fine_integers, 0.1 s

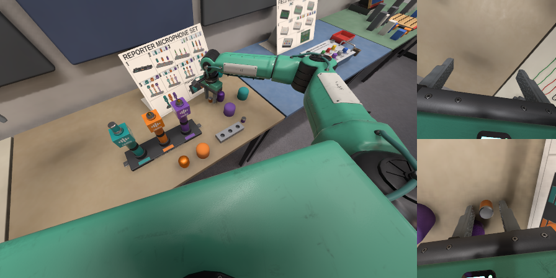R 666 -203 19, 0 -1 -100, 85 53 0, 43. L 448 460 297, -1 0 -100, -60 80 1, 110. Base. Camera 119 -19 568, 48 -15 -86, -30 -95 0
66563,-20335,1899,15271,27389,-86,4306,44786,45968,29720,9985,-29679,-91,11000,0,0,0

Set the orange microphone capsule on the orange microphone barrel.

66630,-20368,1923,15273,27386,-82,1206,44786,45973,29712,9986,-29680,-101,11000,-1,2,3
